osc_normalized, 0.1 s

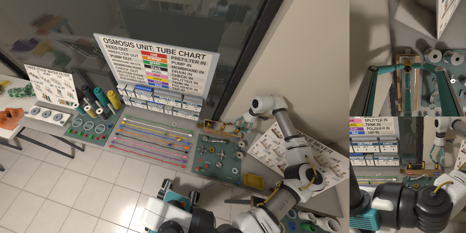R 660 -245 90, 0 0 -100, -91 41 0, 25, tips 0 -19 199, 17 10 199, -17 10 199. Base. Camera 100 16 973, 47 19 -86, 36 -93 -1

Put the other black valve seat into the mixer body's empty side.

[-0.002, 0.006, 0.012, 0.000, 0.000, 0.000, 0.71, 0.000, 0.000, 0.000, 0.000, 0.000, 0.000, 0.000, 0.000, 0.000, 0.000, 0.000, 0.000]
